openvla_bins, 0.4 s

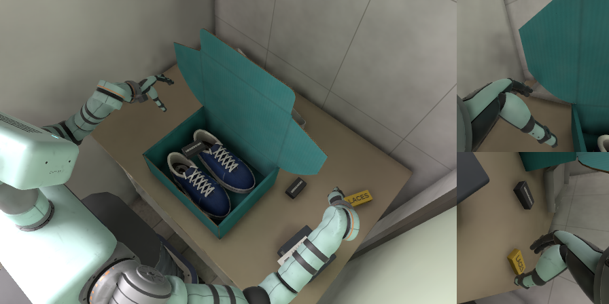R 353 166 944, 64 34 69, -24 -76 60, 56, tips 13 5 105, 18 73 106, 4 74 105. L -197 -183 1005, 58 36 73, -14 93 -35, 81, tips 13 11 103, 18 -89 104, 4 -90 105. Base. Camera 990, 1 -49 -87

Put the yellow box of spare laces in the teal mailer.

169 117 168 160 137 109 177 128 128 128 128 128 128 128 128 128 128 128 128 128 128 128 255 128 128 128 128 128 128 128 128 128 128 128 128
